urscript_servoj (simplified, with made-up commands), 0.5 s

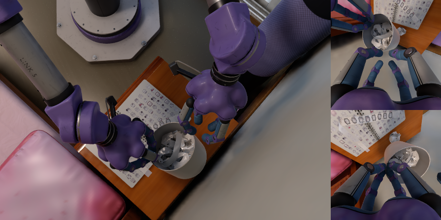R joints 53 -10 1 -165 36 118, 749 -30 183, 37 35 -86, 65 56 51, 1, tips 0 -10 179, 11 1 179, 1 11 179, -10 0 178. L joints 27 -4 59 37 -71 11, 740 124 259, 41 -33 -85, -90 1 -44, 31, tips 0 25 179, 26 0 179, 1 -25 179, -25 0 179. Camera 786 12 1050, -15 5 -99, 36 93 -1
right: servoj([0.9207, -0.1737, 0.0163, -2.8868, 0.6256, 2.0590])
right: rq_move(254)
right: set_thumb([0.000, -0.010, 0.179])
right: set_index([0.011, 0.001, 0.179])
right: set_middle([0.001, 0.011, 0.179])
right: set_ring([-0.010, 0.000, 0.178])
left: servoj([0.4658, -0.0774, 1.0268, 0.6409, -1.2473, 0.1868])
left: rq_move(215)
left: set_thumb([0.000, 0.025, 0.179])
left: set_index([0.026, 0.000, 0.179])
left: set_middle([0.001, -0.025, 0.179])
left: set_ring([-0.025, 0.000, 0.179])

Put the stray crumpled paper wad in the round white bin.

right: servoj([0.9262, -0.1861, 0.0166, -2.8828, 0.7743, 2.2749])
right: rq_move(255)
right: set_thumb([0.003, 0.020, 0.157])
right: set_index([-0.035, -0.008, 0.135])
right: set_middle([-0.003, -0.032, 0.141])
right: set_ring([0.027, 0.003, 0.148])
left: servoj([0.5907, -0.1648, 0.8865, 0.3779, -1.2791, 0.2174])
left: set_ring([-0.025, 0.000, 0.178])
